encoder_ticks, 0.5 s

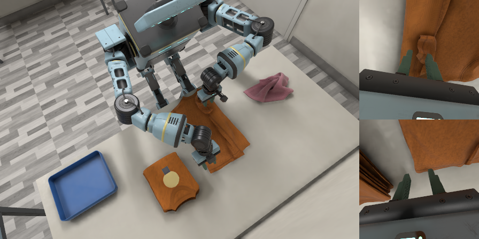R joints 129 20 -102 63 -94 68 -135, 716 -154 53, 32 2 -95, -1 100 2, 40. L joints 133 18 -100 106 97 -81 86, 452 26 54, 0 0 -100, -1 -100 0, 30. Torso joints 306. Base. Camera 867 -329 999, -40 17 -90, 52 85 -7
3514,2279,883,2769,983,2827,513,40,3558,2254,913,3249,3150,1127,3025,30,306,0,0,2048

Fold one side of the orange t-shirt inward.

3515,2279,884,2771,984,2828,513,40,3538,2244,883,3250,3121,1159,3037,30,305,0,0,2048
